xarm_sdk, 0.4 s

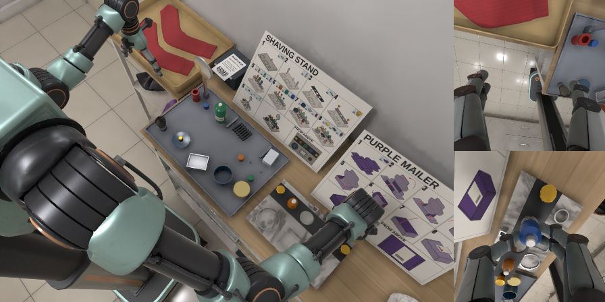R 400 -572 126, -1 -1 -100, -94 -35 1, 26, tips 0 -22 145, 12 21 146, -12 21 146. L 491 230 189, 0 0 -100, 0 -100 0, 126, tips 0 75 145, 12 -74 147, -12 -74 147. Base. Camera 94 -440 1032, 33 25 -91, 61 -79 0
right.set_servo_cartesian([399.6, -571.9, 126.4, 179.2, -0.1, -69.4])
right.set_gripper_position(177)
right.move_thumb(0.0, -22.1, 144.5)
right.move_index(11.5, 21.4, 146.4)
right.move_middle(-11.5, 21.3, 146.3)
left.set_servo_cartesian([491.2, 230.2, 188.8, -180.0, 0.1, 0.0])
left.set_gripper_position(850)
left.move_thumb(0.0, 75.1, 145.5)
left.move_index(11.5, -74.1, 146.5)
left.move_middle(-11.5, -74.1, 146.5)
base.move(0.0, 0.0, 0.0)

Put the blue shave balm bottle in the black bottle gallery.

right.set_servo_cartesian([400.0, -572.5, 101.8, 179.2, -0.2, -69.4])
right.set_gripper_position(76)
right.move_thumb(0.0, 2.5, 133.8)
right.move_index(11.5, -0.5, 137.6)
right.move_middle(-11.5, 0.5, 139.1)
left.set_servo_cartesian([490.9, 230.1, 189.0, -180.0, 0.1, 0.0])
